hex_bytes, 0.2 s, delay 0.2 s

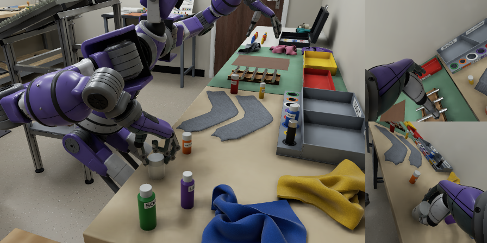R -63 404 607, 0 100 0, 95 0 31, 33, tips 15 21 124, 24 69 125, 7 69 125, -10 41 58. L 334 228 1272, 0 100 0, -97 0 26, 96, tips 15 12 123, 21 -106 124, 4 -106 125, -12 -107 122. Base. Camera 455, 0 45 89, 100 0 0

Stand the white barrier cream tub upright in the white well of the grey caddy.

8027FF720800800800CF4800800800800800800800800800800800800800800800800800800000800800800800800800800800800800800800800800800
